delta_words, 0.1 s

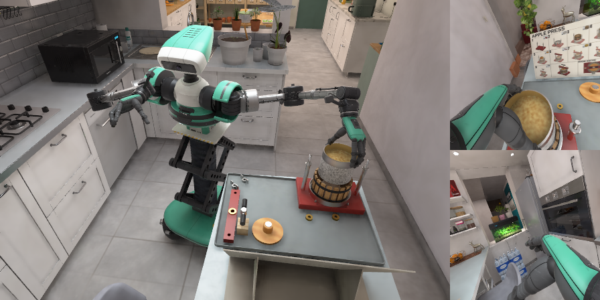R -348 512 879, 34 44 -84, -81 -32 -49, 96, tips 15 -12 123, 21 106 124, 4 106 125, -13 107 122, -28 104 102. L 416 598 785, -28 95 -12, -38 0 92, 96, tips 14 18 120, 21 -113 120, 4 -112 123, -13 -107 121, -28 -104 102. Base. Camera 826, 0 59 81, 100 0 0

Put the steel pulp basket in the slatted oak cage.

R left 1 away 1 tipaway 0t500500500i500500500 L up 3 away 1 tipaway 0t498481504i499519506m501515502r501507502l500500500
